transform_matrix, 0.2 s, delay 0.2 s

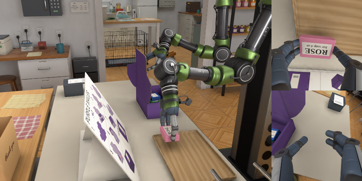R 509 -240 161, 79 8 -61, 31 -91 27, 44, tips 0 -32 146, 12 30 147, -12 30 147. L 574 344 63, 0 0 -100, 5 100 0, 75, tips 0 46 145, 12 -46 147, -12 -46 147. Base. Camera 876 1119 545, -20 -91 -36, -98 22 -1
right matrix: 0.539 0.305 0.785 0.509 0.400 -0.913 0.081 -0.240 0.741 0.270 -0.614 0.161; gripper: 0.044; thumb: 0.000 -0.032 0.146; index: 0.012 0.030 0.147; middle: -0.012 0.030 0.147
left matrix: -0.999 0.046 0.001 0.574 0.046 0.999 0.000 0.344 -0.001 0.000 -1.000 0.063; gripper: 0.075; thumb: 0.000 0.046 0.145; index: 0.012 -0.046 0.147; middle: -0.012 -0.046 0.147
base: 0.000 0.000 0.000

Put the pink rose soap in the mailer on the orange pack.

right matrix: 0.539 0.306 0.785 0.509 0.400 -0.913 0.081 -0.240 0.741 0.270 -0.615 0.161; gripper: 0.045; thumb: 0.000 -0.031 0.146; index: 0.012 0.029 0.147; middle: -0.012 0.029 0.147
left matrix: -0.999 0.045 0.000 0.574 0.045 0.999 -0.001 0.344 0.000 -0.001 -1.000 0.090; gripper: 0.060; thumb: 0.000 0.029 0.143; index: 0.012 -0.031 0.146; middle: -0.012 -0.031 0.145
